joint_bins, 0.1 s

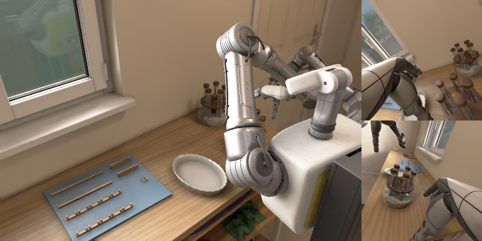R joints 37 65 -5 95 119 -96 -28, 559 -367 1025, -24 28 -93, 35 92 19, 73, tips 9 -10 133, 16 112 134, 7 47 80, -11 43 71. L joints 137 14 -87 123 102 -104 167, 417 -118 1113, 31 13 -94, -75 -58 -33, 104, tips 9 10 133, 25 -113 135, 7 -113 135, -12 -113 132. Torso joints 669. Base. Camera -424 741 1799, 73 -42 -54, -51 -86 -1

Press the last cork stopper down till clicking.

done
